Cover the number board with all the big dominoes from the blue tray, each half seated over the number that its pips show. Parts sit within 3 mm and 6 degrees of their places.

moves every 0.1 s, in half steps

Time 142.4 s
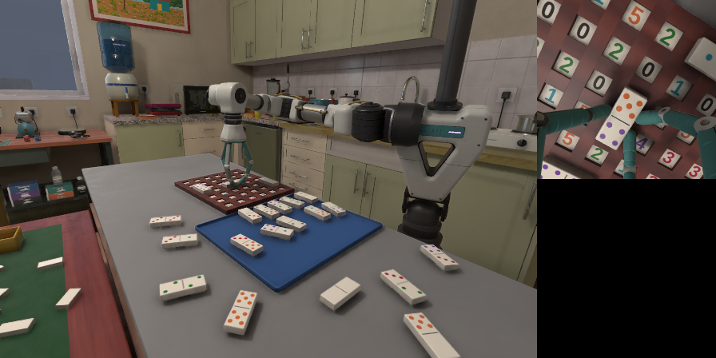C517 R466570479500600500569500428026t500474699i512512697m488512697e515510553

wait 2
Rt500514496i494491497m506492497
Rt500507498i502496500m498496500
R504496500t500499500i511502502m489502502
R504494500t500496500i514503502m486503502
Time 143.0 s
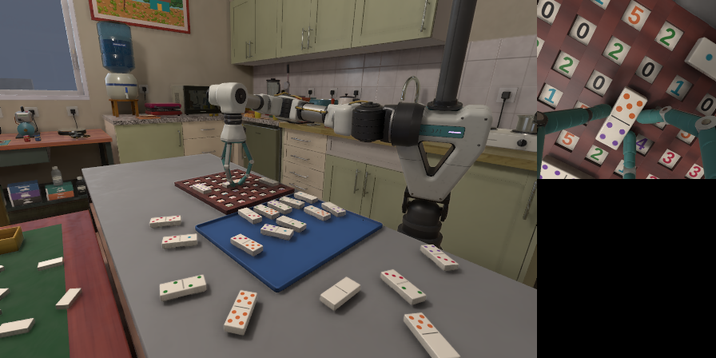C517 R466571479500600500569500428033t500473699i517513698m483513698e515510553

R502488500t500496500i515503502m485503502
R502480500t500497500i510503501m490503501
R502464496500502500500t500499500i503501500m497501500
R502450484i499500500m501500500
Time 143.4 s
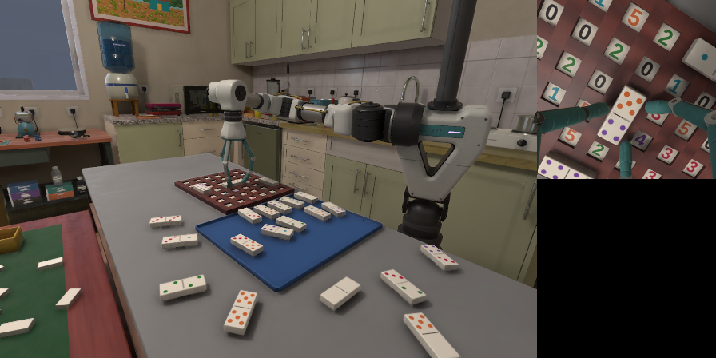C517 R466568479500600500569500428051t500469699i529516700m471516700e515510553

R501442454500506500500
R499446418500506500500
R499458384500510500500
R498470362500510500500
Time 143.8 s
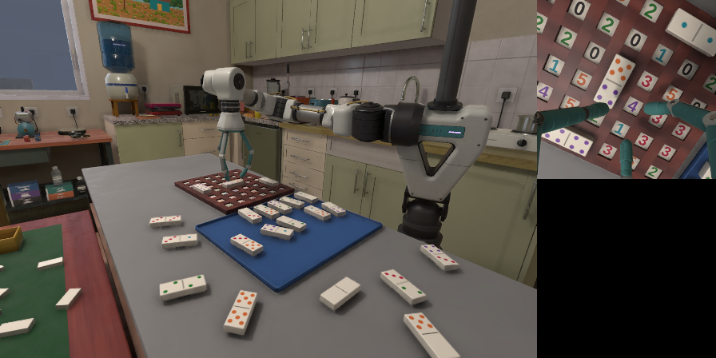C517 R466560466500600500566500425048t500469699i527515700m473515699e507510545

R498482350500512500500
R498490344500512500500
R496494342500512500500
R498496340498512500500e432522359
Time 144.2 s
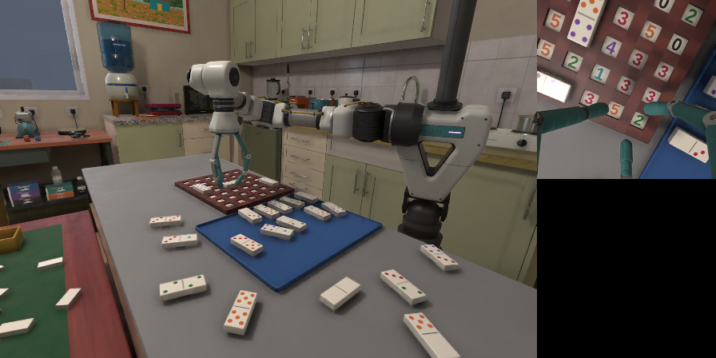C517 R465558445500600501562500421048t500469699i527515700m473515699e493514525

R498498342498512500500e442516355
R498496342498512502500e452510353
R498496342500512502500e462508352
R496496342500512502500e472502350
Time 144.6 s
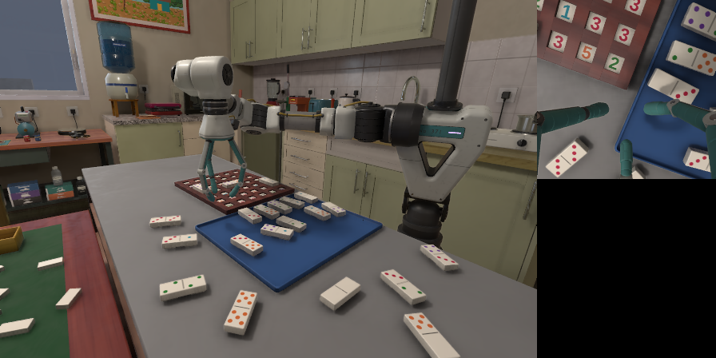C517 R465558420501600500556500417048t500469699i527515700m473515699e485516501

R498498344500512502500e482490354
R498496344498510502500e492486356
R498498344498510502500e500482354
R498496344498512502500
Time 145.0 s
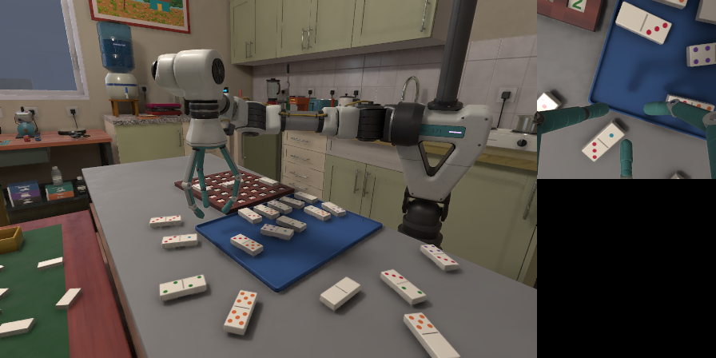C517 R464558396501600501551500414048t500469699i527515700m473515699e483514478

R496498342498512502500
R496498344498512502500
R498504344498512502500
R498512348500512502500
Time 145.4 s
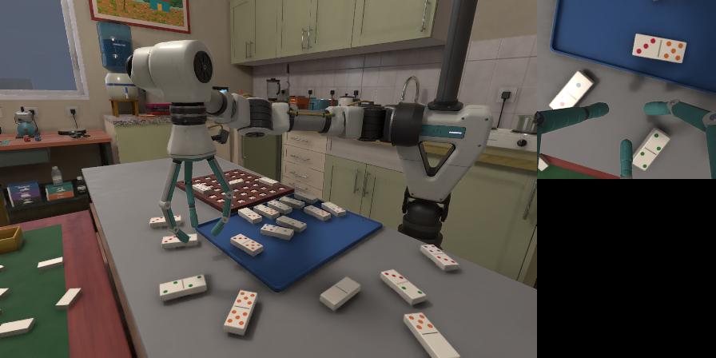C517 R463559371501600500546500411048t500469699i527515700m473515699e487511453

R498526362500510502500
R499536384498510502500
R501544420
R501544452498506504500
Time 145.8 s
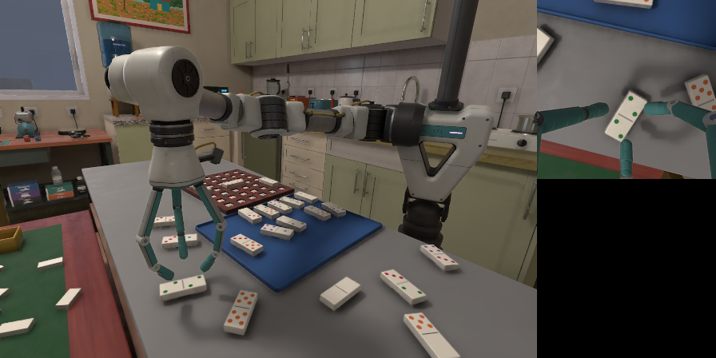C517 R463565350501600500540500408048t500469699i527515700m473515699e496509432

R502534478
hold
hold
hold
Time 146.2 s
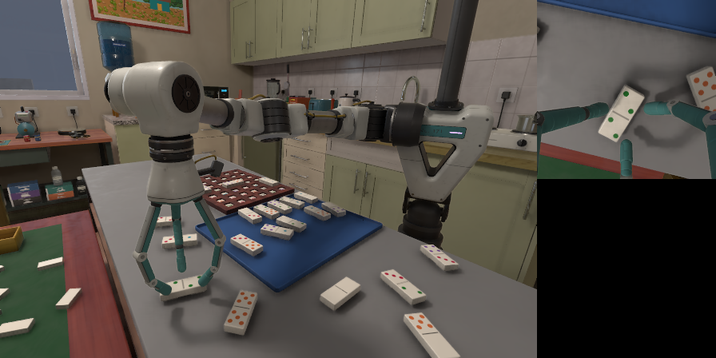C517 R462568348500600500539500408048t500469699i527515700m473515699e498511429

hold
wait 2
R504496504
hold
hold
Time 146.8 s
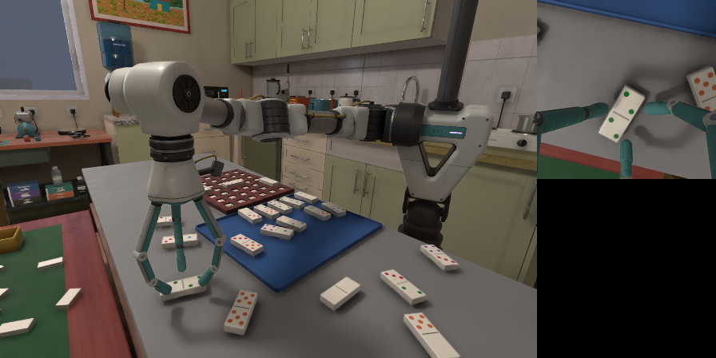C517 R462568348500600500539500408048t500469699i527515700m473515699e497511430

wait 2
R504508500
R502518498
R502524498
R502522498
